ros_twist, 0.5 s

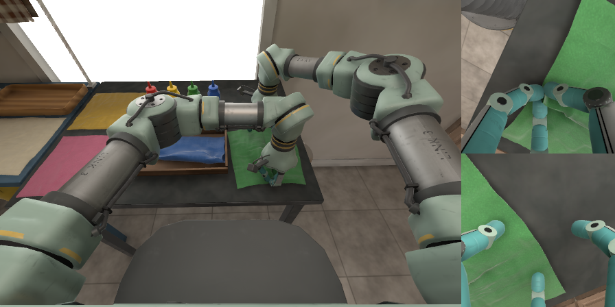R 654 -117 30, 9 0 -100, 55 -84 5, 86, tips 0 -51 147, 44 25 147, -44 25 147. L 408 -130 16, -8 0 -100, 46 89 -4, 4, tips 0 16 145, 3 1 145, -11 -4 146. Base. Head 0 50. Camera 104 -1 511, 64 0 -77, 0 -100 0

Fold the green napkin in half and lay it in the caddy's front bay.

right_twist: {linear: {x: 0.006, y: 0.004, z: 0.001}, angular: {x: 0.00, y: 0.00, z: 0.02}}
right_gripper: {position: 0.086}
right_thumb: {thumb_x: 0.000, thumb_y: 0.000, thumb_z: 0.000}
right_index: {index_x: 0.000, index_y: 0.000, index_z: 0.000}
right_middle: {middle_x: 0.000, middle_y: 0.000, middle_z: 0.000}
left_twist: {linear: {x: 0.000, y: 0.000, z: 0.000}, angular: {x: 0.00, y: 0.00, z: 0.00}}
left_gripper: {position: 0.000}
left_thumb: {thumb_x: 0.000, thumb_y: 0.000, thumb_z: 0.000}
left_index: {index_x: 0.000, index_y: 0.000, index_z: 0.000}
left_middle: {middle_x: 0.000, middle_y: 0.000, middle_z: 0.000}
cmd_vel: {linear: {x: 0.000, y: 0.000}, angular: {z: 0.000}}
head: {pan: 0.00, tilt: 0.00}
